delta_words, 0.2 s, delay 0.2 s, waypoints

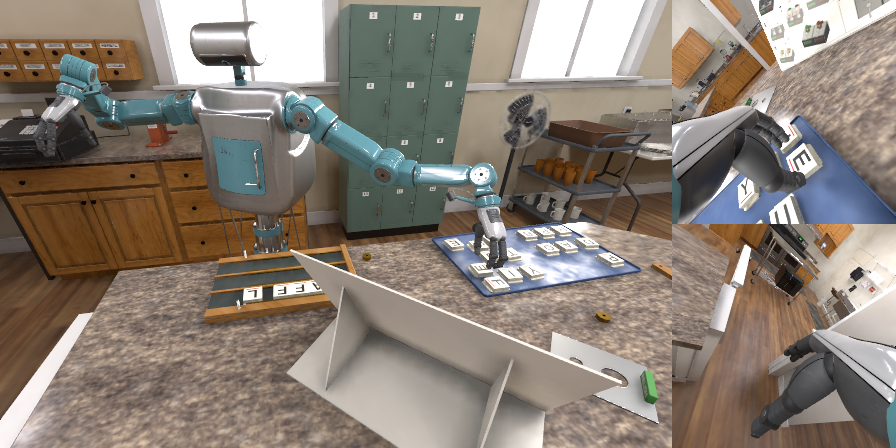R -767 228 893, 0 100 0, -36 0 -93, 96, tips 15 -12 123, 21 106 124, 4 106 125. L 405 489 701, 0 100 -2, -14 2 99, 51, tips 15 -14 124, 21 -80 125, 4 -80 125. Base. Camera 542, 0 48 88, 100 1 0

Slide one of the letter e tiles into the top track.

R tipaway 0 L down 10 near 1 open 1t500499500i500500500m500500500 B500501500
